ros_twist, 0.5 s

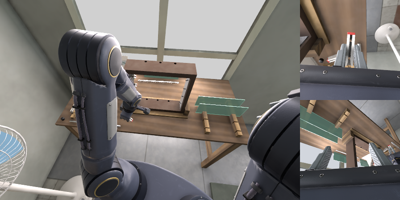R 425 -243 377, 22 38 -90, -87 50 0, 81. L 354 299 103, 4 24 -97, -100 -5 -5, 15. Base. Camera 42 30 750, 57 24 -78, 39 -92 0

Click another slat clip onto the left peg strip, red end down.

right_twist: {linear: {x: 0.000, y: -0.001, z: 0.000}, angular: {x: 0.00, y: 0.00, z: 0.00}}
right_gripper: {position: 0.081}
left_twist: {linear: {x: 0.105, y: -0.043, z: 0.066}, angular: {x: 0.52, y: -0.25, z: 0.36}}
left_gripper: {position: 0.000}
cmd_vel: {linear: {x: 0.000, y: 0.000}, angular: {z: 0.000}}
